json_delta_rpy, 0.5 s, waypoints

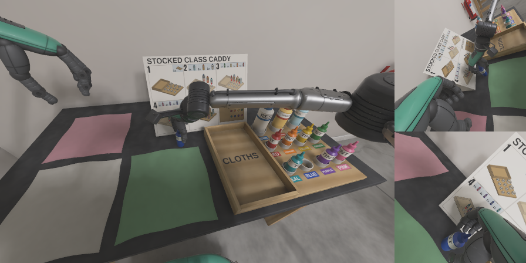R 534 -13 57, 1 -1 -100, 94 33 1, 50, tips 15 14 124, 21 79 125, 4 79 125, -13 80 122, -28 82 109. L 480 218 260, 1 0 -100, -58 82 0, 42, tips 15 -18 125, 22 -75 126, 4 -75 125, -12 -75 122, -28 -78 109. Base. Head -9 31. Camera 181 -13 403, 71 -13 -69, -15 -99 3

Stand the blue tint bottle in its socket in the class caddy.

{"right": {"position": {"x": -0.7, "y": -0.3, "z": -2.0}, "grip": 0.26, "thumb": {"thumb_x": 0.0, "thumb_y": 13.5, "thumb_z": 0.0}, "index": {"index_x": 0.0, "index_y": -13.2, "index_z": 0.0}, "middle": {"middle_x": 0.0, "middle_y": -13.2, "middle_z": 0.0}, "ring": {"ring_x": 0.0, "ring_y": -13.7, "ring_z": 0.1}, "little": {"little_x": 0.0, "little_y": -13.8, "little_z": 0.0}}, "left": {"position": {"x": -0.1, "y": -0.1, "z": 0.1}, "thumb": {"thumb_x": 0.0, "thumb_y": -0.1, "thumb_z": 0.0}, "index": {"index_x": 0.0, "index_y": -0.1, "index_z": 0.0}, "middle": {"middle_x": 0.0, "middle_y": -0.1, "middle_z": 0.0}, "ring": {"ring_x": 0.0, "ring_y": 0.3, "ring_z": -0.1}, "little": {"little_x": 0.0, "little_y": -0.2, "little_z": 0.0}}, "base": {"forward": 0.0, "left": -0.2, "turn_left": 0.0}}
